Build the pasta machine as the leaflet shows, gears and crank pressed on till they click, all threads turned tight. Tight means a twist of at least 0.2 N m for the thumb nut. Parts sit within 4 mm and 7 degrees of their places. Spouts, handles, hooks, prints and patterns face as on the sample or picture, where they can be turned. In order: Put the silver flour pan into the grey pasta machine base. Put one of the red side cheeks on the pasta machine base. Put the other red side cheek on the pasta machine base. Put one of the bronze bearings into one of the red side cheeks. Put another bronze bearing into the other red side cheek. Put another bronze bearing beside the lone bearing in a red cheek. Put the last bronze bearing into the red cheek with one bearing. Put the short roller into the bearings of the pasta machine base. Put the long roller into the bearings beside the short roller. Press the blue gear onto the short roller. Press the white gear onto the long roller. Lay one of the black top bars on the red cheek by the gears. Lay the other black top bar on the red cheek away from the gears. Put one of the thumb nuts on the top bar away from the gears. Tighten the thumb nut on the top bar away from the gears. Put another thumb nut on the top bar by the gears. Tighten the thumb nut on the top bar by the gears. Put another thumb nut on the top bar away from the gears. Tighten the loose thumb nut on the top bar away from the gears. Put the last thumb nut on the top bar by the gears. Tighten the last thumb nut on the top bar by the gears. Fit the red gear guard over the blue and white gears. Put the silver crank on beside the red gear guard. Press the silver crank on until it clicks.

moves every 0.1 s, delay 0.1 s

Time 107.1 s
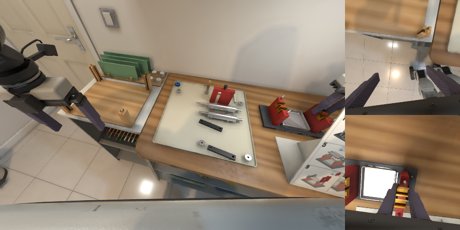C552 R663610333501600500597499474039e629534267 L428588302500600500600500502128e370534256

hold
hold
R500492500
R500482500
R498468500501499500500
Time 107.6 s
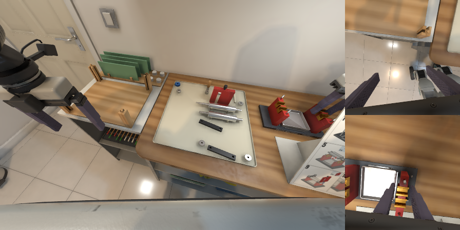C552 R663610333501600499597499474040e629534267 L428588302500600500600500502128e370534256

R493458500500497500506
R482460501500492500500
R470470502500487500500
R463486501499484500500
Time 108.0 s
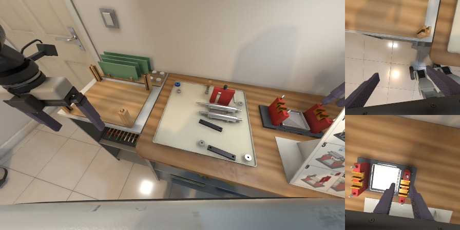C552 R660593334501600500598499480040e630528264 L428588302500600500600500502128e370534256

R460501502499482501500
R459509502500482501500
R458510502500482501500
R458510502500482501500
